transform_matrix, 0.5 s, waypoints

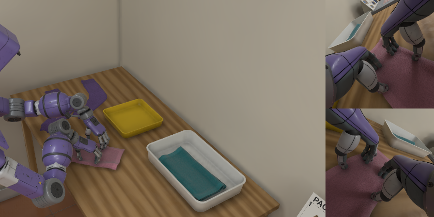R 512 -25 820, 4 8 -100, 88 -47 0, 52, tips 16 13 124, 21 80 125, 4 80 125, -13 80 122. L 575 38 820, -7 -4 -100, -47 88 0, 52, tips 15 -13 125, 21 -80 125, 4 -80 125, -12 -81 122. Base. Camera 2 -1292 2022, 48 67 -57, 83 -55 5
right matrix: 0.466 0.884 0.043 0.512 0.880 -0.468 0.075 -0.025 0.087 0.003 -0.996 0.820; gripper: 0.052; thumb: 0.016 0.013 0.124; index: 0.021 0.080 0.125; middle: 0.004 0.080 0.125; ring: -0.013 0.080 0.122
left matrix: -0.879 -0.471 -0.074 0.575 -0.469 0.882 -0.044 0.038 0.086 -0.004 -0.996 0.820; gripper: 0.052; thumb: 0.015 -0.013 0.125; index: 0.021 -0.080 0.125; middle: 0.004 -0.080 0.125; ring: -0.012 -0.081 0.122
base: 0.000 0.000 0.000

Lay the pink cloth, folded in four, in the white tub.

right matrix: 0.466 0.884 0.042 0.512 0.881 -0.468 0.075 -0.024 0.086 0.002 -0.996 0.817; gripper: 0.030; thumb: 0.015 0.019 0.124; index: 0.021 0.075 0.125; middle: 0.004 0.076 0.125; ring: -0.013 0.075 0.122
left matrix: -0.879 -0.472 -0.075 0.575 -0.470 0.882 -0.042 0.038 0.086 -0.002 -0.996 0.816; gripper: 0.041; thumb: 0.015 -0.019 0.125; index: 0.021 -0.075 0.125; middle: 0.004 -0.076 0.126; ring: -0.012 -0.076 0.122
base: 0.001 -0.001 0.000
